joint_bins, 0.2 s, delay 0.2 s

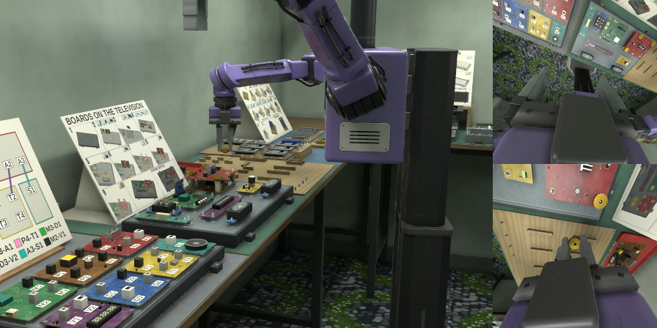R joints 93 77 83 120 -59 -105 -22, 428 -313 930, 0 0 -100, 99 14 0, 21. L joints 153 40 66 91 11 -140 103, 407 195 1287, 0 0 -100, 0 -100 0, 94. Torso joints 743. Base. Camera 133 1513 1275, 12 -97 -21, -99 -13 1

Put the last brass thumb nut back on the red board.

120 122 135 136 127 127 63 1 128 128 128 129 127 129 128 255 129 128 128 128
